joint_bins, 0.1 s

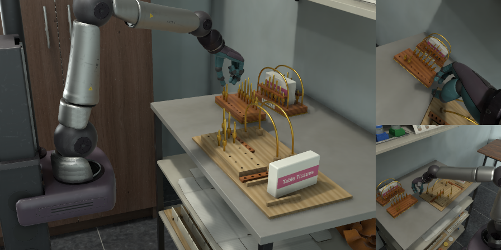R joints -13 13 5 91 -8 37 11, 575 160 152, 3 1 -100, 98 19 4, 20, tips 15 29 125, 24 64 125, 6 65 125, -10 40 66, -21 39 60. Torso joints 503. Base. Camera -50 -1225 668, 30 86 -41, 94 -33 0

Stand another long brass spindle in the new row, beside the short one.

145 124 130 132 155 135 85 54 128 128 128 128 128 128 128 128 128 128 128 128 128 128 128 128 128 128 128
